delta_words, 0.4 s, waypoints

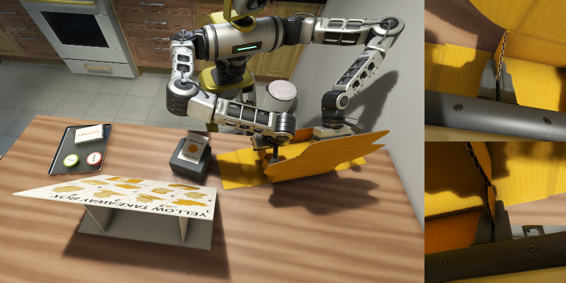R 188 618 360, -5 97 24, -98 0 -19, 2. L 431 614 316, 11 76 -64, -99 0 -17, 2. Base. Camera 660, 1 85 53, 100 -1 0

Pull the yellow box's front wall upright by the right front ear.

R right 0 tipaway 1 open 20 L left 1 down 7 away 1 tipnear 2 tipright 1 close 2 B500500500
